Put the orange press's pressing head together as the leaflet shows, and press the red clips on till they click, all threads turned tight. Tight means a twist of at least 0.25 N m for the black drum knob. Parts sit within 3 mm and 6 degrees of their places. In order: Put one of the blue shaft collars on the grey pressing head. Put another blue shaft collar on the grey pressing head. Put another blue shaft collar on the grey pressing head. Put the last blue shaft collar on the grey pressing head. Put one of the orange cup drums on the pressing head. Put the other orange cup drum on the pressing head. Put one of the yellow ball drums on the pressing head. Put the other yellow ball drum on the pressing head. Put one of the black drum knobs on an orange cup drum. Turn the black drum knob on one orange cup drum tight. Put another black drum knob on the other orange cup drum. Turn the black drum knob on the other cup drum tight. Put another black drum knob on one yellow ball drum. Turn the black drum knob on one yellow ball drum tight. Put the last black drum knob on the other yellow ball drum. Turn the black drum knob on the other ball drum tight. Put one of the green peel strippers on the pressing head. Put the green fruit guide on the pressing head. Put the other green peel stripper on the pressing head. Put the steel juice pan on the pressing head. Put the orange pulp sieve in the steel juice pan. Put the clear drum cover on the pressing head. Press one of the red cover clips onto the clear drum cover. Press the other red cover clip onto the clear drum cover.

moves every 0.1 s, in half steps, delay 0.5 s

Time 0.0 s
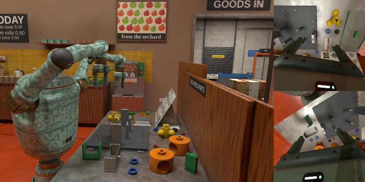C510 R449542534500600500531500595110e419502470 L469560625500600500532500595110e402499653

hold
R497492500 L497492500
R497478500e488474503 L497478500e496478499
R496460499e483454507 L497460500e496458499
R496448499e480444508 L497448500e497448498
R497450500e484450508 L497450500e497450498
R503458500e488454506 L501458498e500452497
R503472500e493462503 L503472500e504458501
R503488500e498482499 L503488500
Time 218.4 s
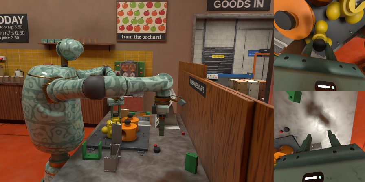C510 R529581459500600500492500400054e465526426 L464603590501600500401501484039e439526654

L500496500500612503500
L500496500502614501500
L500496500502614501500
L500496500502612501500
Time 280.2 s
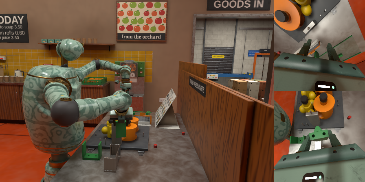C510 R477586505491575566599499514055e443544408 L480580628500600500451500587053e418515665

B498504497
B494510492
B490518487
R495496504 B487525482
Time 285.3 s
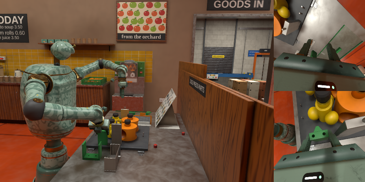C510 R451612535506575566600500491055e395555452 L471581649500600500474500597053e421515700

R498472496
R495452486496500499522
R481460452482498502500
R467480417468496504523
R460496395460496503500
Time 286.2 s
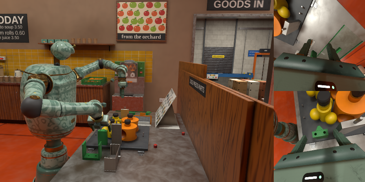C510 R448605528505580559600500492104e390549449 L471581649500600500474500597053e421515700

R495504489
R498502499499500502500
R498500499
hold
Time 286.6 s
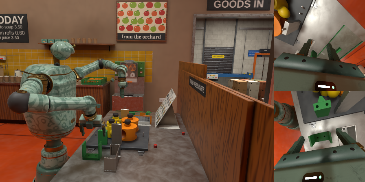C510 R442607510503593538600500494108e382545446 L471580649500600500474500597053e421515700

hold
hold
R502516501
R502534501
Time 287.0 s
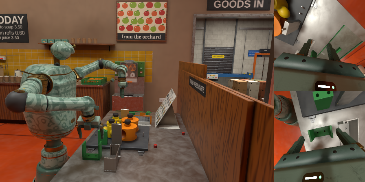C510 R441608507502594535600500494108e382545446 L471580649500600500474500597053e421515700

R499548502
R497550500e509510504
R498544499e508508503
R500530500e506504502
R499516502
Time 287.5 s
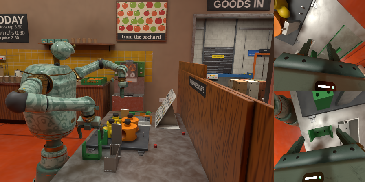C510 R441610507502594534600500494108e383546447 L471580649500600500474500597053e421515700

hold
hold
R498498499498500499460
R498498499498500499460
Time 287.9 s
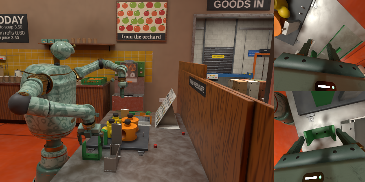C510 R441620507502594535600500494108e385548447 L471580649500600500474500597053e421515700

R500498500500500500460
R500500500500500500490
R500500500500500500490
R500498500500500500490
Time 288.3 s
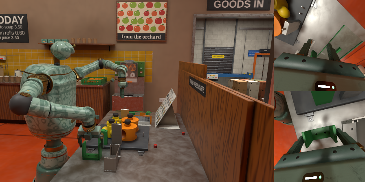C510 R441621507502594535600500494105e385548447 L471580649500600500474500597053e421515700

hold
hold
hold
hold
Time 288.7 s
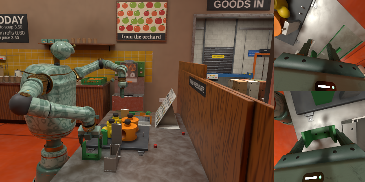C510 R441621507502594534600500494095e385548447 L471581649500600500474500597053e421515700

R502472501
R505440504500502500500
R513412512500508500500
R520396520500512500500
R524388522500514500500
R525390523501516498500
R527390524503516500500
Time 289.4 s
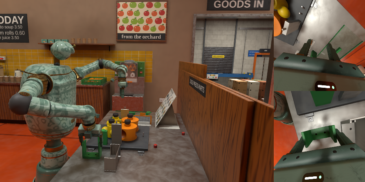C510 R442615507502594534600500493095e384547447 L471580648500600500474500597053e421515700

R530392527502518501500
R541400535500524500500
R552410545500530500500e562464527
R565428557501538498500e572460540
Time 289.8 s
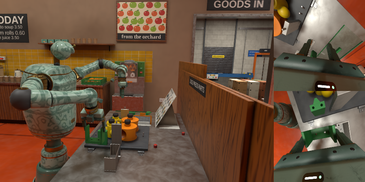C510 R446593512506594533599500484095e387541448 L471581649500600500474500597053e421514700

R573448566500546497500e580468550
R582468571500550497500
R585488574501552498500
R588496573501554498500
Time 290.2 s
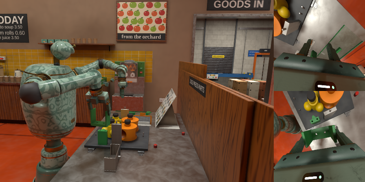C510 R454572518511594532594501467095e398535452 L471580649500600500474500597053e421515700

R588502573500554497500
R586502575500554497500
R585502574500554497500
R584500571500554497500
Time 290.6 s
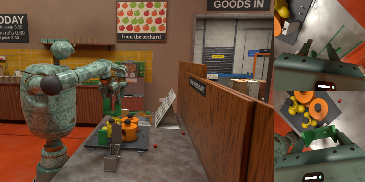C510 R471564533521594526577501436095e415529464 L471581649500600500474500597053e421514700

R584504571500554497500
R583514570500552497500
R578530566498550496500
R566558555498544496500
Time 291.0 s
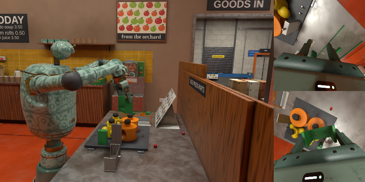C510 R489564549529594516547501412095e430527484 L471581649500600500474500597053e421514700

R550582544500534497500
R531600525500522497500
R516610512500510497500
R506614502498504499500
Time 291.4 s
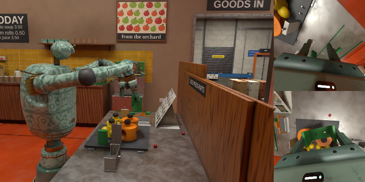C510 R506567564533594504510500401095e439526510 L471581649500600500474500597053e421514700

R500612497
R497590498500500500500
R497560498
R498530499
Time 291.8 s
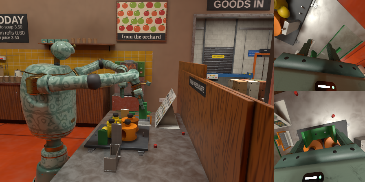C510 R514586571534594497492500400095e441537524 L471581649500600500474500597053e421514700

hold
hold
R498498499
hold
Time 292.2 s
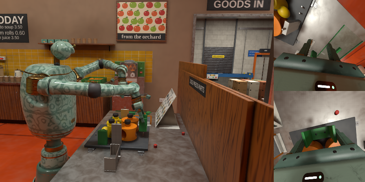C510 R514605570534594497491500400095e441547525 L471581649500600500474500597053e421514700

hold
hold
R502512501
R505526504500498503500
R503528502
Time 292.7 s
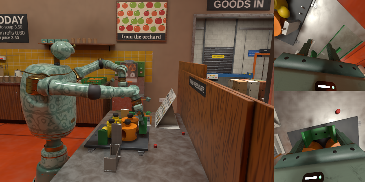C510 R514606570534594497491500400095e441548526 L471581649500600500474500597053e421514700

R500520500
R499516502
R499514502
R499508502
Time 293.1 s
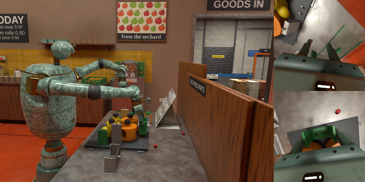C510 R515609571533594497492500400095e441550528 L471581649500600500474500597053e421514700

hold
hold
R499500502500500500513
hold
